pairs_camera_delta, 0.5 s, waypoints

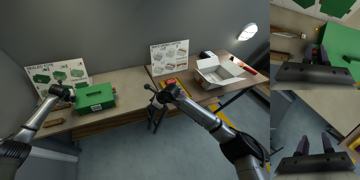R 102 87 644, -39 42 82, 40 -72 56, 40. L -472 52 779, -15 25 96, 94 -28 22, 19. Base. Camera 783, 0 -61 -79

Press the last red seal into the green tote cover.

R: position x=+0 y=+0 z=+0 | L: position x=+0 y=-1 z=+0 grip=+14 | base forward=+0 left=+0 turn_left=+0.0
